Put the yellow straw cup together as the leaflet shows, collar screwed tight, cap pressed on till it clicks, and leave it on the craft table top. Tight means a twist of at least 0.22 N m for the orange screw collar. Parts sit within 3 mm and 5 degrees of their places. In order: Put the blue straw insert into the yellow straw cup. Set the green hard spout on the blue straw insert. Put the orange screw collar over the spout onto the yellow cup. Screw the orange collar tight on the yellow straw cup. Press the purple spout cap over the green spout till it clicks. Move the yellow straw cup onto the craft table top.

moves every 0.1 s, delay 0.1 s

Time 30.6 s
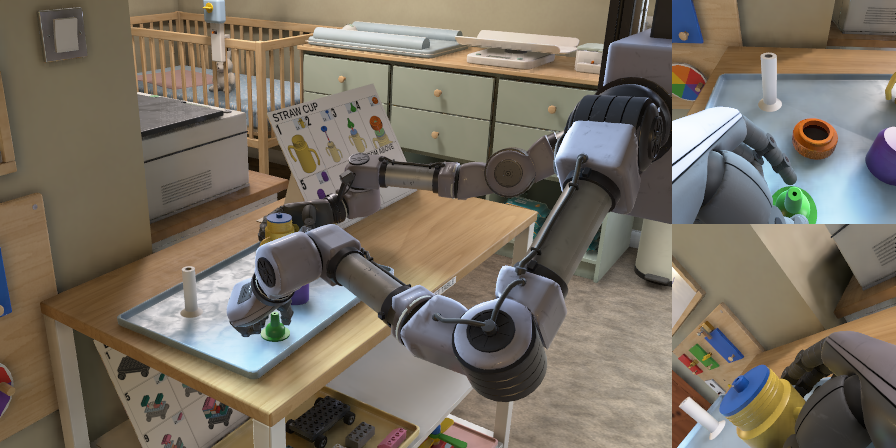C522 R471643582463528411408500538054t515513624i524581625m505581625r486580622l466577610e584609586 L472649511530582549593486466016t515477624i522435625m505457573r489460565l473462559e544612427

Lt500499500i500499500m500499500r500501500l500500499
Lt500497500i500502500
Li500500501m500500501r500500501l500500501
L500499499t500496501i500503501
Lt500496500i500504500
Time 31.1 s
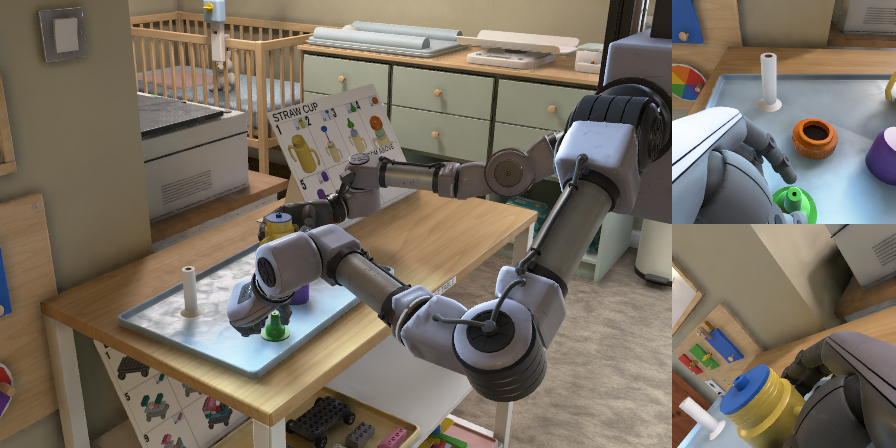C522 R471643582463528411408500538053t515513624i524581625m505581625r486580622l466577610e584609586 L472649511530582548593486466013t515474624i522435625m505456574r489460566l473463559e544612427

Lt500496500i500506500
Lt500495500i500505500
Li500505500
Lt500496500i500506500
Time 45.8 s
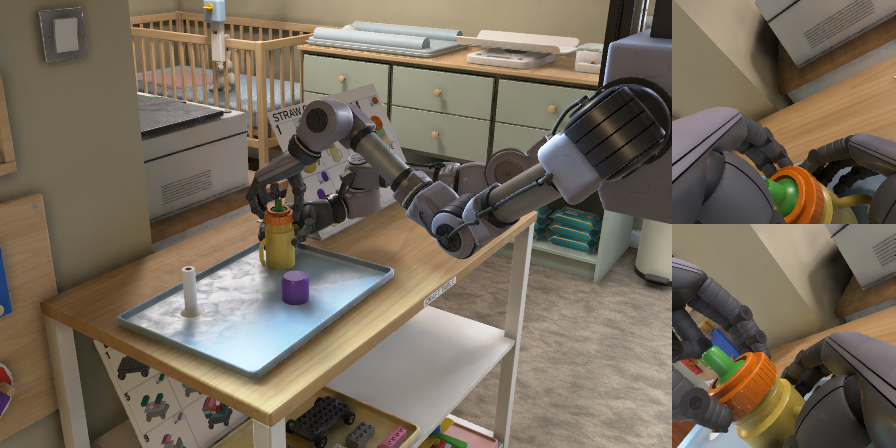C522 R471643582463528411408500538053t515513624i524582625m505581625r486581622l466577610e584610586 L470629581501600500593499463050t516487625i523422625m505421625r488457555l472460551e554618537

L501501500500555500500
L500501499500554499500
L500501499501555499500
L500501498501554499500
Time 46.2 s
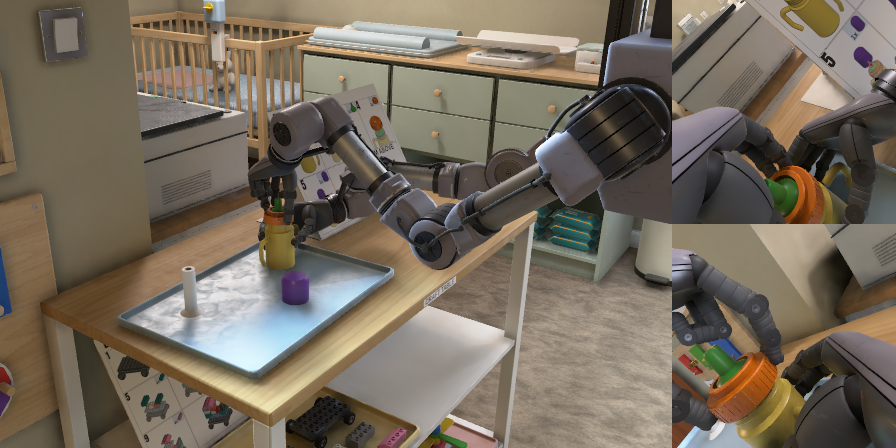C522 R471643582463528411408500538053t515513624i524582625m505581625r486581622l466577610e584610586 L471629581500600499541499409050t516487625i523422625m505422625r488457556l472460551e543619528

L501501499501555499500
L500501499500555498500
L499501498500555498500
L498498499501554500500
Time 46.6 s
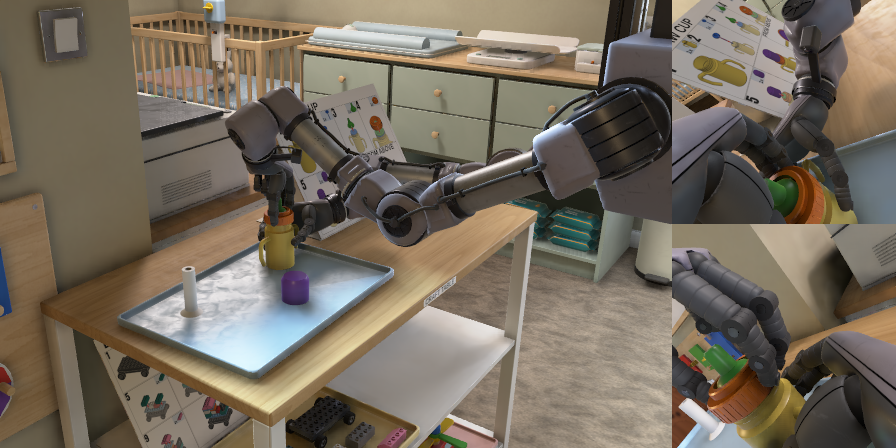C522 R471643582463528411408500539053t515513624i524582625m505581625r486581622l466577610e584610586 L471629581500600499466499406050t516487625i523422625m505422625r488457556l472460551e529607524

L500499499501542500500
Rt499508499i500496500m500496500r500498499 L502500499500523499500t500473494i499513498m500513496
L502500498499507499500
hold
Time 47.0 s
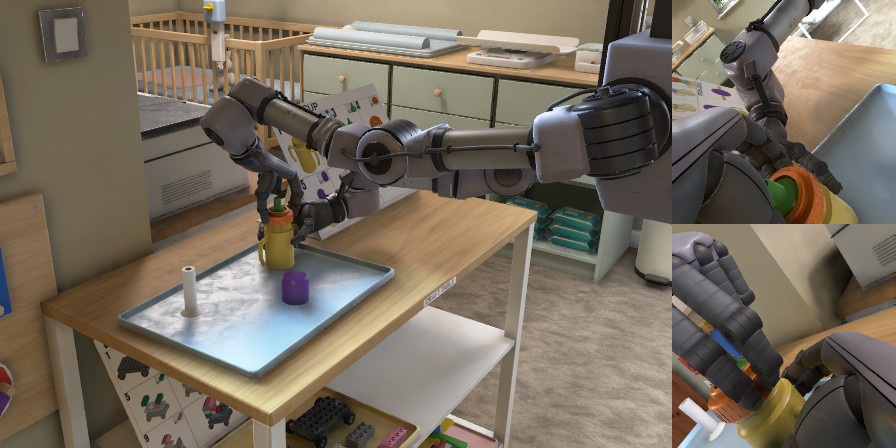C522 R471643582463528411408500538053t515513624i524581625m505581625r486580622l466577610e584610586 L471629581500600500426500432050t515487624i523422625m505421625r488457556l472460551e520583530

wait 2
Rt501518498i500493500m500494499r500498500 Lt501487498i500507499m500507498
Rt502531493i499485498m500490498r500496500 L500500500t501500500i500501500m500501500
Rt503540488i499480497m500487497r500495500 Lt500501500i500499500m500499500
Rr500494499 L499500500500498500500i500499500
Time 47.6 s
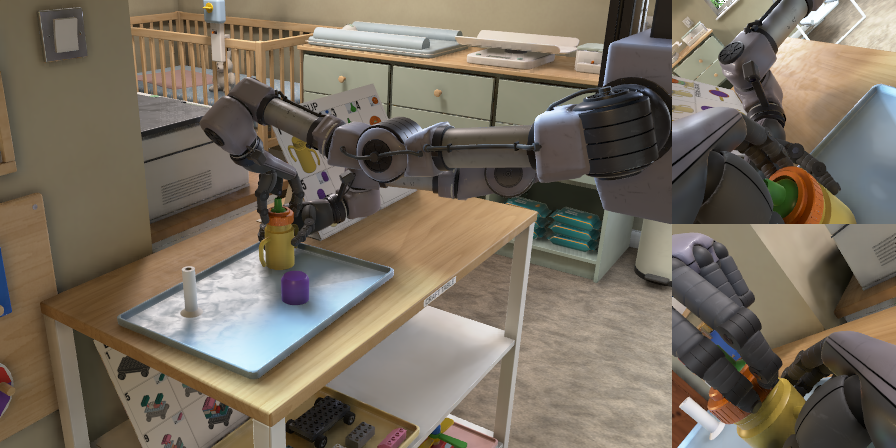C522 R471643582463528411408500538052t515514624i524581626m505581626r486580621l466577610e584609586 L471629581500600500426500433052t515488624i523422625m505421625r488457556l472460551e520582530

Rt504540488i498479496m500485497l500498500 L499500500500489500500i500499500m500499500
L500500500500480500500t500501500i500499500m500499500
L502500500500475500500t500504500i500495500m500495500
Rt504540487 L501500500500473500500t500505500i501492500m500493500r500502504l500501504
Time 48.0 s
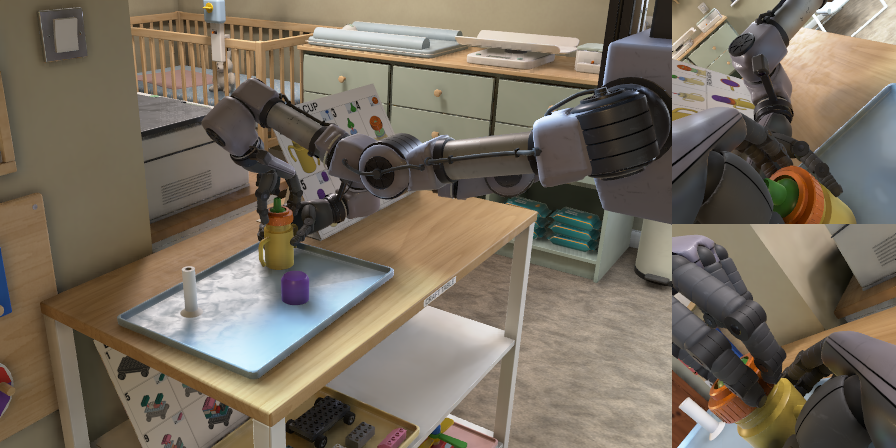C522 R471643582463528411408500538051t515515624i524581626m505581626r486580621l466575610e584609586 L470629581500600500436500423055t514489624i524419625m505418625r488457556l472460551e522591528

L500500501500464500500i501494500m500495500r500503506l501503505
L500501501500453500500t501501500i500498500m500499500r500502507l501502506
L501501501500447500500i500501500r500501506l500501505
L501501501500446500500
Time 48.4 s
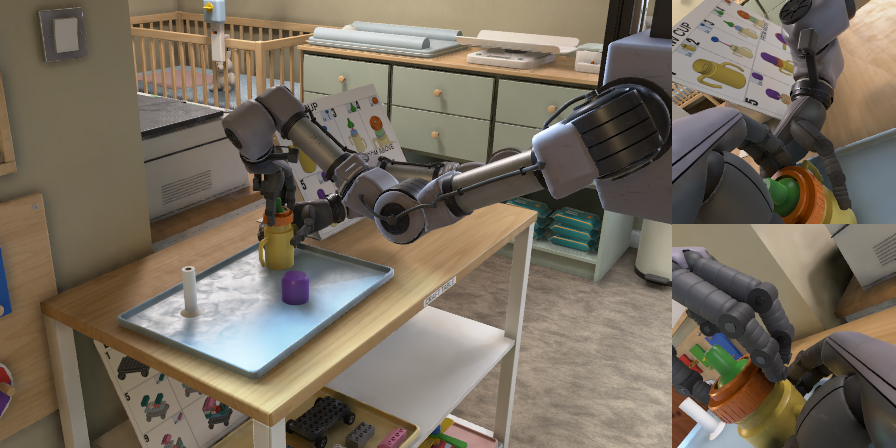C522 R471643582463528411408500538051t514515624i524581626m505581626r486580621l466575610e584609586 L470629581500600500482500402066t515493624i524413625m505413625r489459561l473463556e529609524

L500500501500447500500r500500503l500500502
L500500501500446500500
L500501501499446501500r500500501
L500501501499446501500
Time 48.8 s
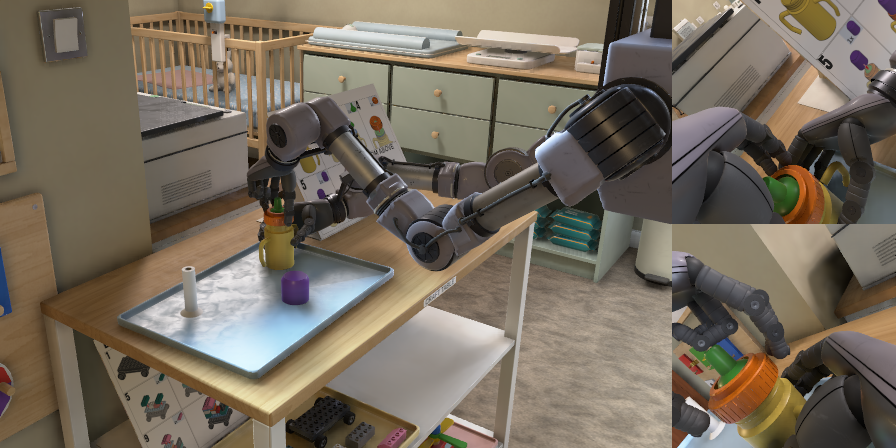C522 R471643582463528411408500538051t514515624i524581626m505581626r486580621l466575610e584609586 L471629581501600501555500416065t515493624i524414625m505413625r489460566l473463559e544620528

L500500501499447501500
L499500501498447500500
L499500501498446500500
L499500502498446500500
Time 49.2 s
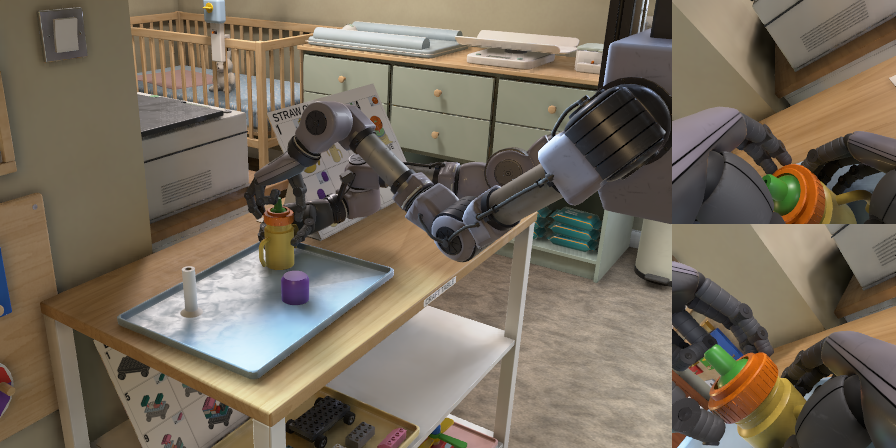C522 R471643582463528411408500538051t514515624i524581626m505581626r486580621l466575610e584609586 L470629581501600501597499477065t515493624i524414625m505413625r489460566l473463559e554618538

L500500501498446501500
L499499500498446501500
L499500500499449500500
Rt505540487m500484496r500494500 L499499500500452500500
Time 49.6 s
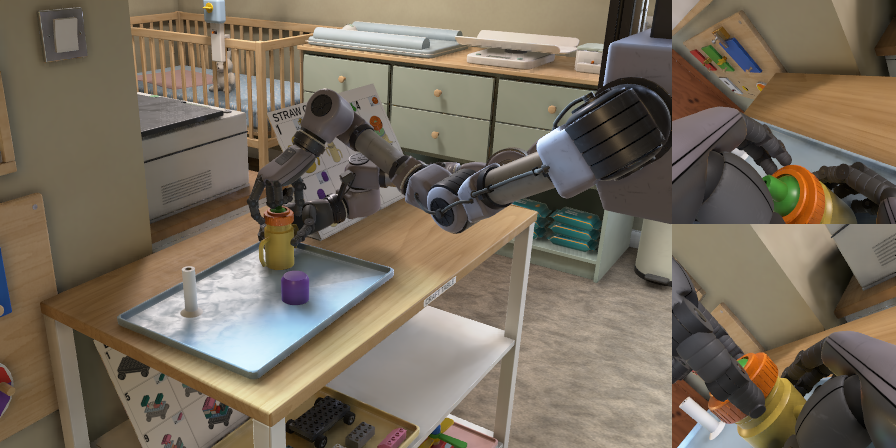C522 R471643582463528411408500538051t514515624i524581626m505581626r486580621l466575610e584609586 L470629581500600500586499552065t515493624i524414625m505413625r489460566l473463559e551607545

L500499499499464500500
L500499499499482500500
hold
hold
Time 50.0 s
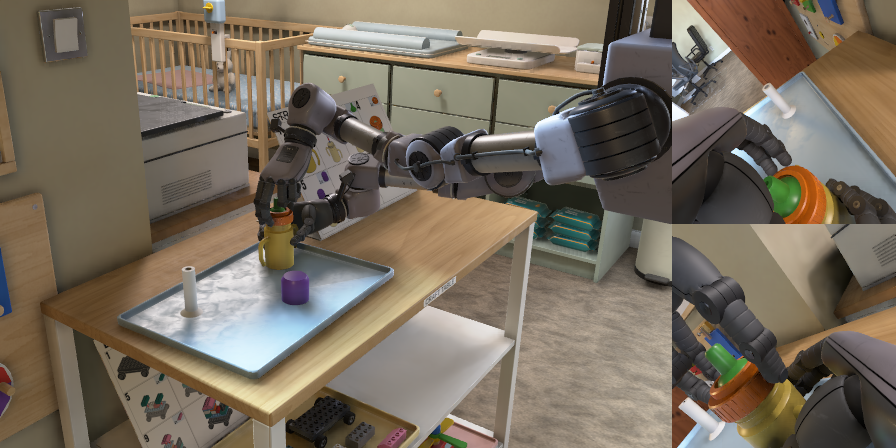C522 R471643582463528411408500538051t515515624i524581626m505581626r486580622l466575610e584610586 L470629581500600500550500587065t515493624i524414625m505413625r489460566l473463559e543591549

L500500500t500499500
Lt500496500i500504500m500504500
L500500500500501500500t500492500i499507500m500507500
Lt500495500i499510500m500510500
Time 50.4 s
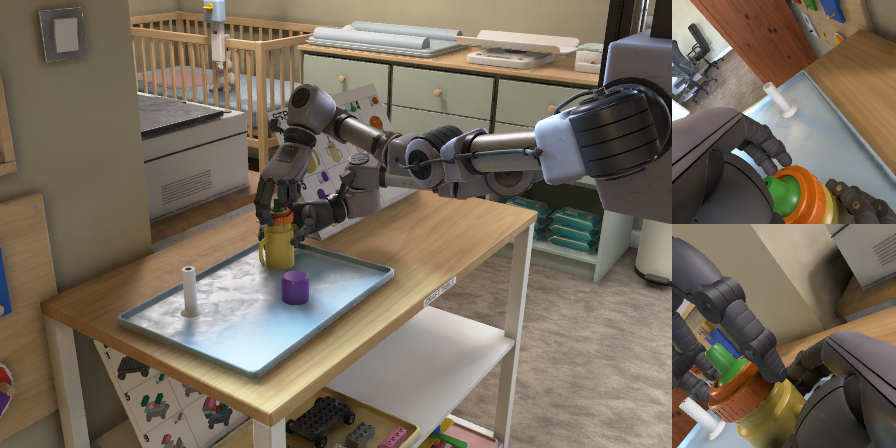C522 R471643582463528411408500538051t515515624i524581626m505581626r486580622l466575610e584609586 L470629581500600500550500586060t515491624i524416625m505416625r489460566l473463559e543591549

Lt499500500i500505500m500505500
Lt500499500i500500499m500500499
Lt500489499i500503499m500503499r500500499l500500499
L500501501500513500500t501479497i499507499m500507498r500500497l500500497
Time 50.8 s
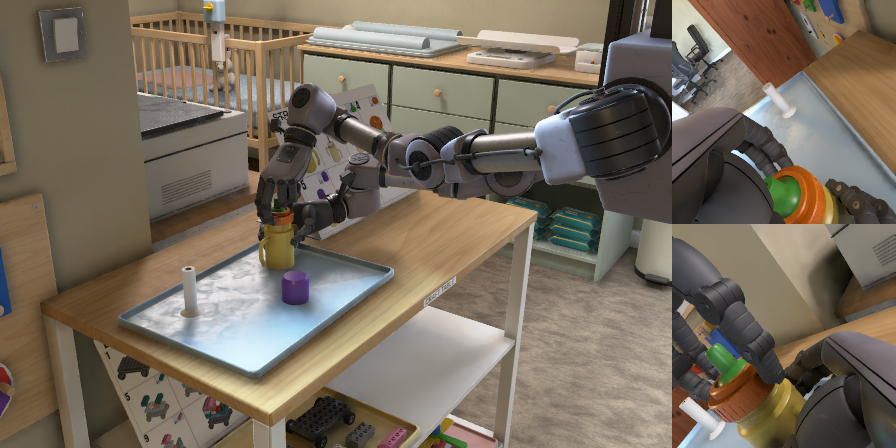C522 R471643582463528411408500538051t515515624i524581626m505581626r486580622l466575610e584609586 L470629581500600500551500586055t515490624i523420625m505420625r489460566l473463559e543591549

L500502501501534500500t501475496i499511499m500511498
L502503500501549500500r500500497l500500498
L502502499500554500500t502477496i499513498m500513497r500500497l500500498
L501502500499555500500l500500498
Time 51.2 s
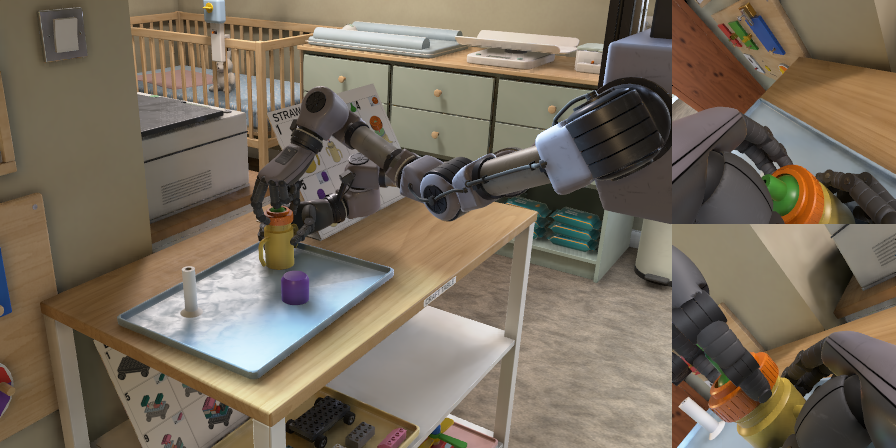C522 R471643582463528411408500538051t516515624i524581626m505581626r486580622l466575610e584609586 L470629581501600501585499552051t515486624i523421625m505420625r489460563l473463556e549604546

L501502500500554500500r500500497l500500498
L501502499500555500500
L501502499501554500500i499512499r500499497l500499498
L501502500501555500500
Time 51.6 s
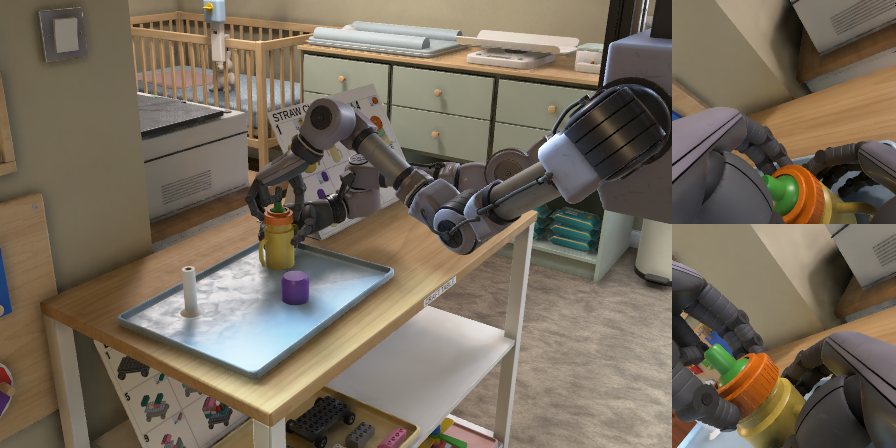C522 R471643582463528411408500538051t515515624i524581626m505581626r486580622l466575610e584610586 L470630581500600499598499479051t515487624i523421625m505421625r489460559l473462554e555617539

L501501500501555500500
L501502500500555499500r500499498l500499499
L501502500500555499500
L501501499501554499500
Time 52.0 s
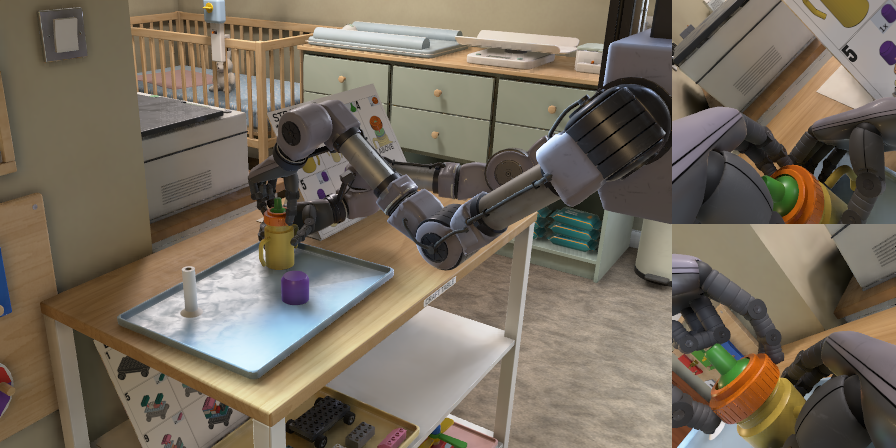C522 R471643582463528411408500538051t515515624i524581625m505581625r486580622l466575610e584610586 L471630581500600499555499417051t515487624i523421625m505421625r488458557l473461552e546620530

L501502499501554499500t503476496r500499499l500499499
L501502499501555499500
L501501499500554498500
L500501499500554498500
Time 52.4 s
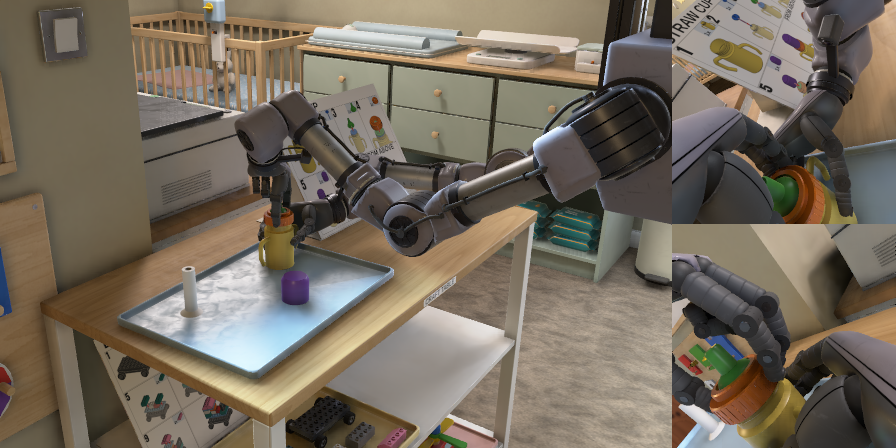C522 R471643582463528411408500538051t515515624i524581625m505581625r486580622l466575610e584610586 L471630581499600500482499402051t515487624i523421625m505421625r488457555l472460551e532611524

L497496501501554501500
L500499499501541500500
L503501498500520499500
hold
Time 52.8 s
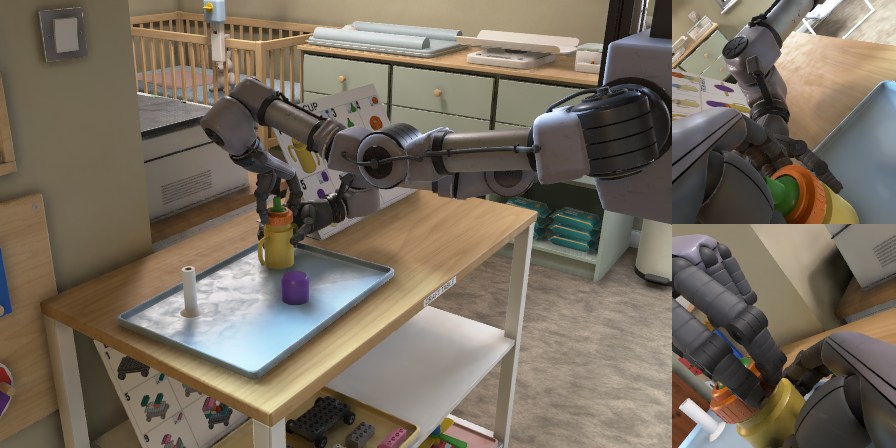C522 R471643582463528411408500538051t515515624i524581625m505581625r486580622l466575610e584610586 L470630581500600500426500432051t516487624i523421625m505422625r488457555l472460551e521585530

hold
L500501500500500500500t502477496m500511498
Lt501489499i500505499m500505499
Lt500501500i500500501m500501500
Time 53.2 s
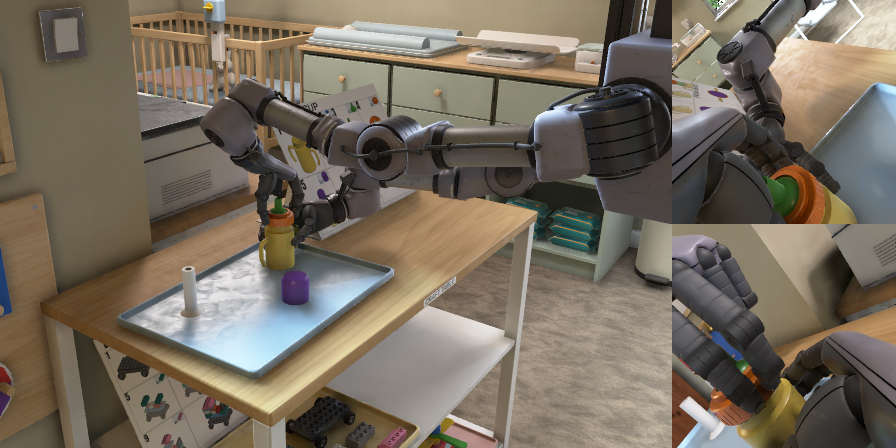C522 R471643582463528411408500538051t515515624i524580625m505581625r486580622l466575610e584610586 L471630581500600500425500434051t515487624i523422625m505421625r488457555l472460551e520581530

Li500499500m500499500
L500501500500498500500
L500501500500490500500t501500500i500499500m500499500
L500501500499482500500t500501500i500498500m500498500
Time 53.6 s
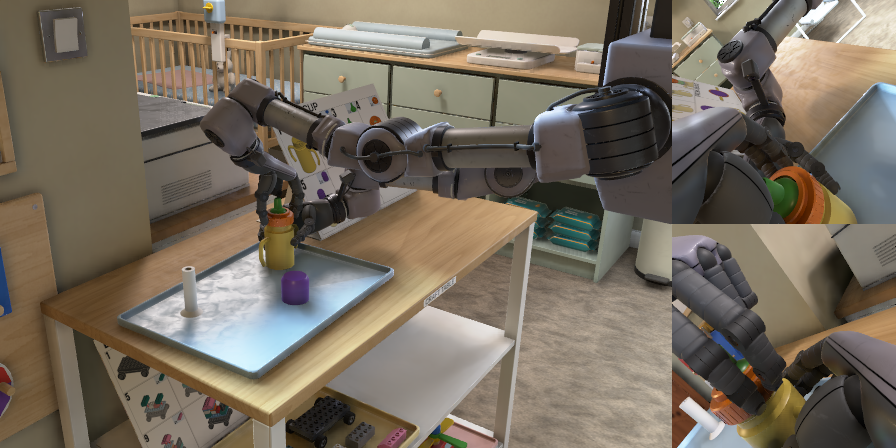C522 R471643582463528411408500538051t515515624i524581625m505581625r486580622l466575610e584610586 L471630581500600500427500432055t515490624i523420625m505420625r488457555l472460551e520582530

L501501499499477500500t500504500i500495500m500495500r500501501l500500501
L500499500500476500500i501494500m500493500r500501505l500501504
L500500500501470500500m500496500r500502508l501502505
L500500501500458500500i500498500r500502507l501502506
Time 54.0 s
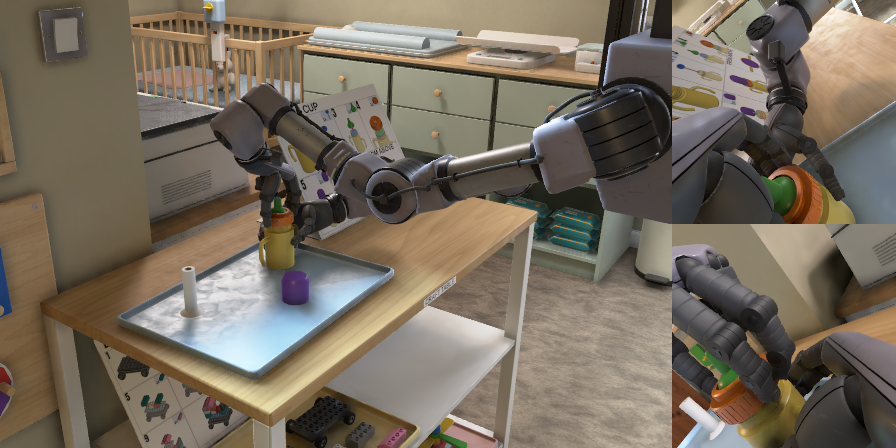C522 R471643582463528411408500538051t515515624i524581625m505581625r486580622l466575610e584609586 L471630581500600500453500412064t515493624i524415626m505414625r488458558l473461554e524598526

L501501501500450500500r500501505
L501500502500446500500l500500503
R500500500 L500501501500446500500t500499500r500500502
L499500501500445500500l500500501
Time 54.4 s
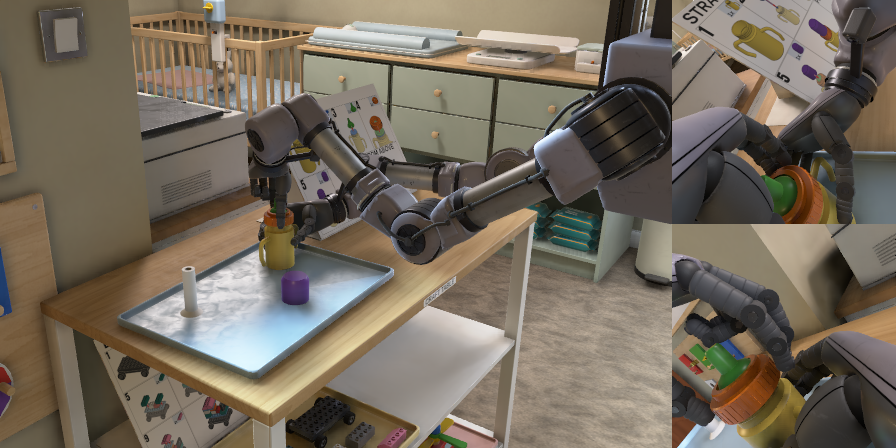C522 R471643582463528411408500538051t515515624i524581625m505581625r486580622l466575610e584609586 L471630581501600500521500402065t515493624i524414626m505413625r489460565l473462559e535615524

L500500501500446501500
L500500501499446501500
L500500501498447501500
L499500501498445500500
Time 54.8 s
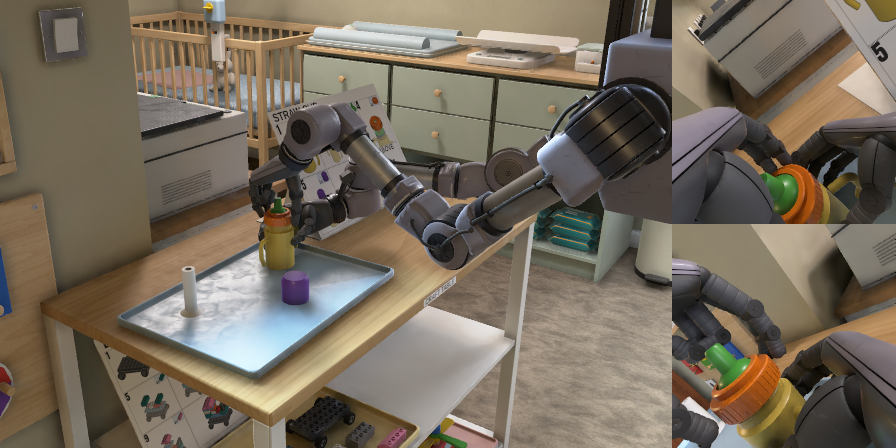C522 R471643582463528411408500538051t515515624i524581625m505581625r486580622l466575610e584609586 L471630581501600501583500445064t515493624i524414626m505413625r489460566l473462559e549621531

L499500501499447501500
L499500501498447501500
L499500501498447500500
L499500501498445500500
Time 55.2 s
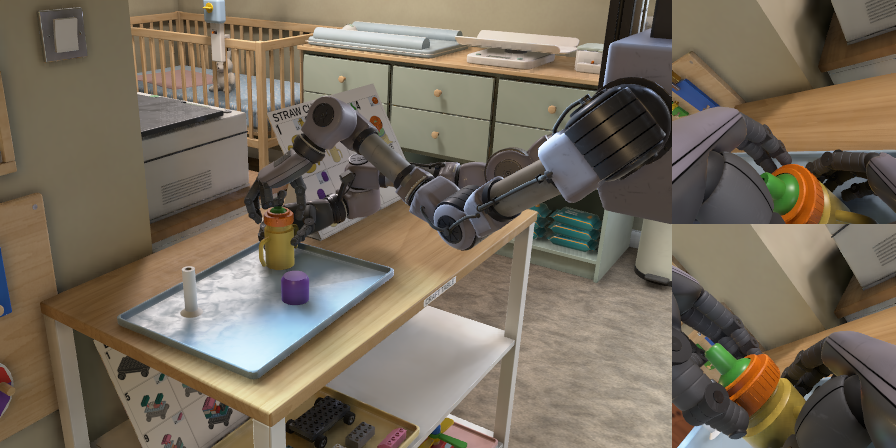C522 R471643582463528411408500538051t515515624i524581625m505581625r486580622l466575610e584609586 L470630581501600501599499517064t515493624i524414626m505413625r489460566l473462559e555616541

L499499500499447501500
L500499500499450501500
L500499499499457500500
L499499498499474500500
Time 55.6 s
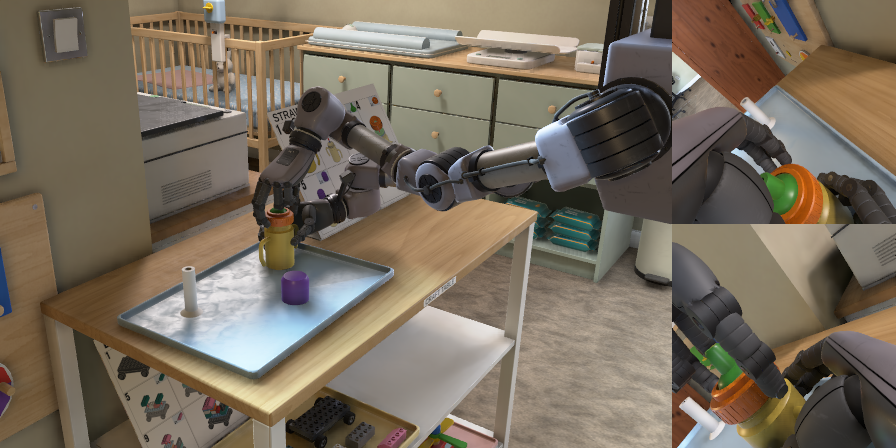C522 R471643582463528411408500538051t515515624i524581625m505581625r486580622l466575610e584609586 L470630581500600500562500578064t515493624i524414626m505413625r489460566l473462559e547600547

hold
hold
hold
L500500501t500497500i500502500m500502500
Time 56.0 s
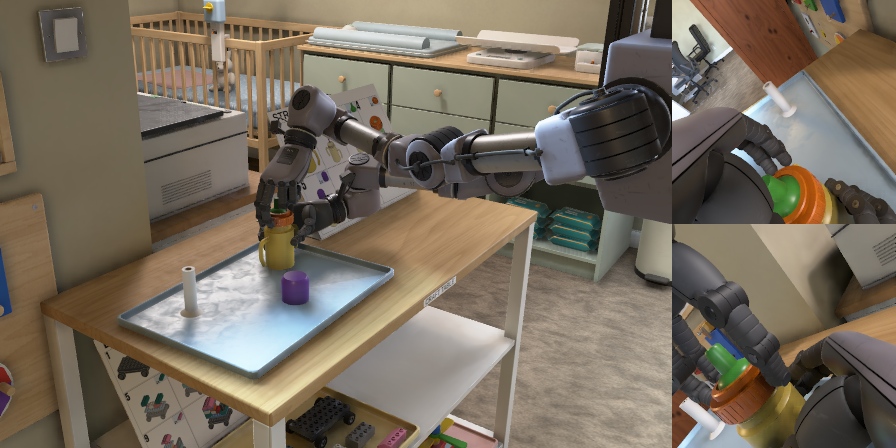C522 R471643582463528411408500538051t515515624i524581625m505581625r486580622l466575610e584609586 L470630581500600499550500586064t515493624i524414626m505413625r489460566l473462559e543591549

Lt500494500i500505500m500506500
Li499508500m500509500
Lt500495500i500504500m500505500
Lt500501500i500505500m500505500
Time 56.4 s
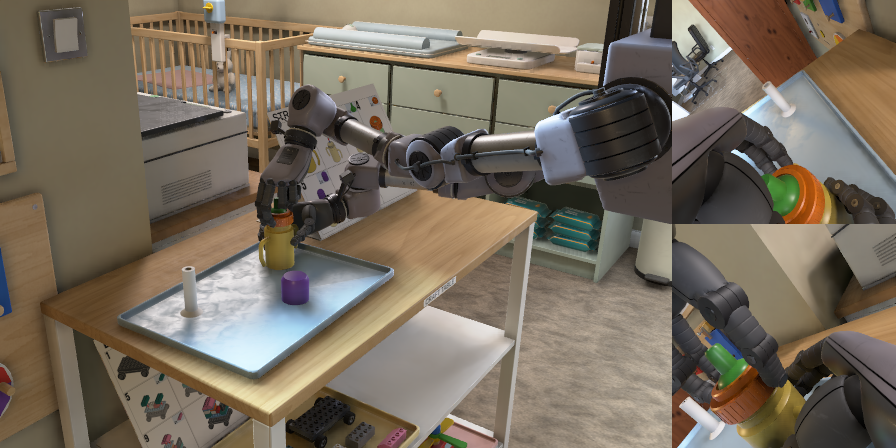C522 R471643582463528411408500538051t515515624i524581625m505581625r486580622l466575610e584609586 L470630581500600500551500586054t515489624i524419626m505420625r489460566l473462559e543591549

Lt500490499m500504499
L500501500501506500500t502474496i499512498m500511497r500500497l500500498
L500502501501525499500t503460490i499518497m500517495
L501502501500542499500t503460489i499519496m500518494r500500497l500500497
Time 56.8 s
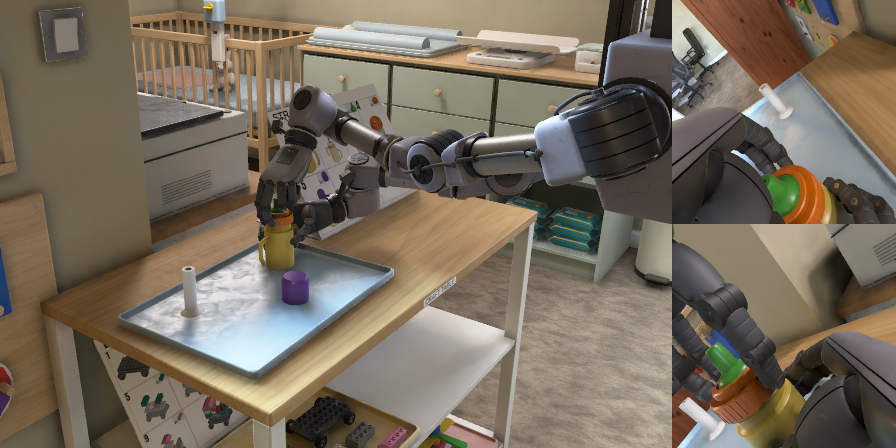C522 R471643582463528411408500538051t516515624i524581625m505581625r486580622l466575610e584609586 L470630581500600500556500583051t515487624i523421625m505422625r489460564l473462558e543592548

L502503500500550500500t504460488i498521495m500520494r500500497
L501503500500551500500t504462489i498520496l500500498
L501502500500551500500t504465491i499518497m500518495r500500497l500500498
L501502500500552500500t504469493i499516497m500516496r500499497l500500498
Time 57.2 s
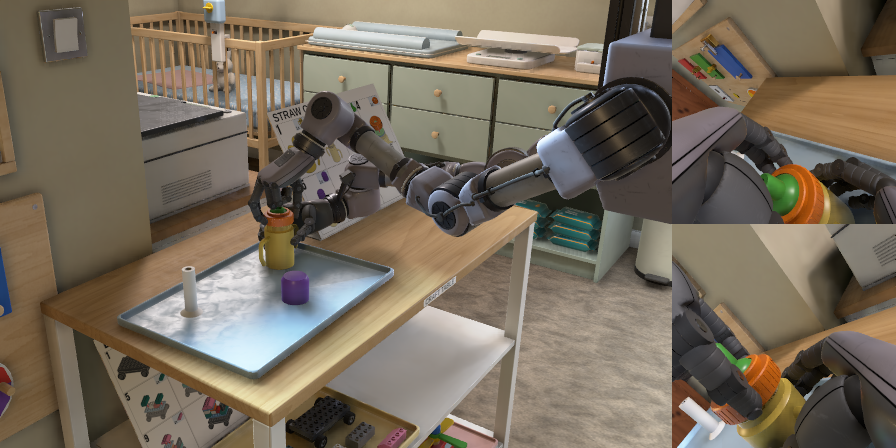C522 R471643582463528411408500538051t516515624i524581625m505581625r486580622l466575610e584609586 L470630581501600500596499529050t514486624i523421625m505422625r489460561l473462556e553610544

L501502499501553500500t503473495i499514498m500514497l500499498
L501502499501553500500t503477496i499512499m500512498r500499497l500499498
L501501500501553500500t502479497i499511499m500511498r500499498l500499498
L501501501501552500500t502480497l500499498
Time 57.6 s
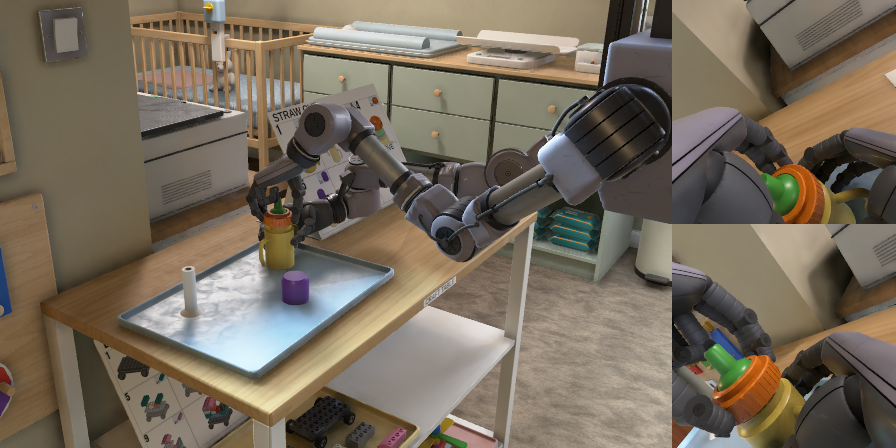C522 R471643582463528411408500538051t515515624i524580625m505581625r486580622l466575610e584609586 L470630581501600500590499457050t515486624i523420626m505421625r488458557l473461553e554619536

L501501500501552500500t502479496i499512498m500512497r500499499
L501502500501552500500t503474495i499514498m500513497l500499499
L501501500500552499500t503471494i499515497m500515496
L501501500500548499500t503469493i499516497m500516496
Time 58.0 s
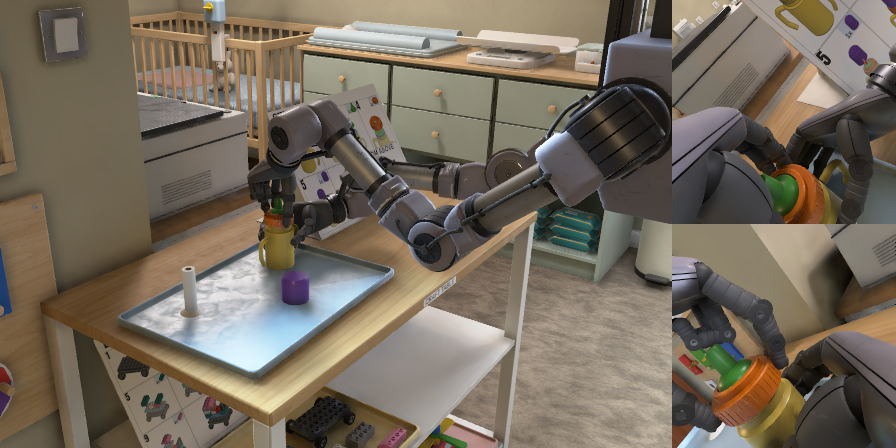C522 R471643582463528411408500538051t515515624i524580625m505581625r486580622l466575610e584610586 L471630581499600499538499408050t515486624i523421626m505421625r488457556l472460551e543619527

L501501499501536499500
L501500499501525499500m500515496
L501500499501519499500t504470494
L501501500501518499500
